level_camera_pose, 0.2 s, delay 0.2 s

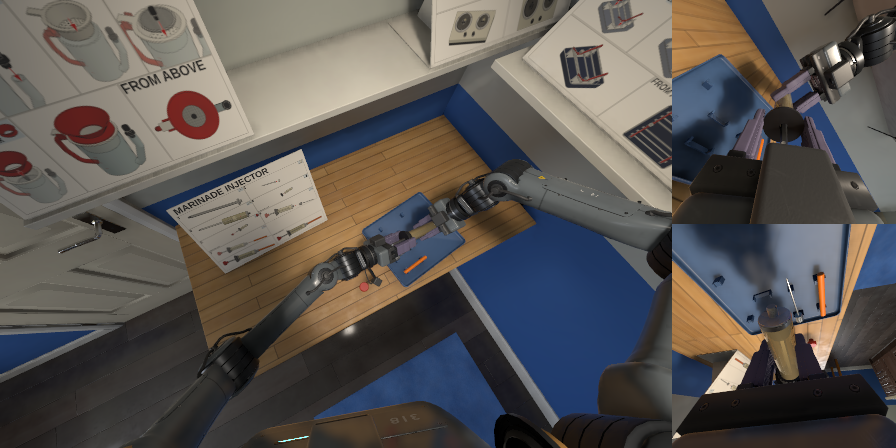R 274 724 255, -47 87 -17, 43 6 -90, 32. L 214 713 226, 89 16 43, 41 -71 -58, 53. Base. Head -9 69. Camera 873, 0 93 36, 100 0 0
R569681314453587483543506410032 L554678306589516543541429442053 B500500500 E500500

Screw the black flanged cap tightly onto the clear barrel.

R568681314457587475544496410000 L554678306589516543542509410043
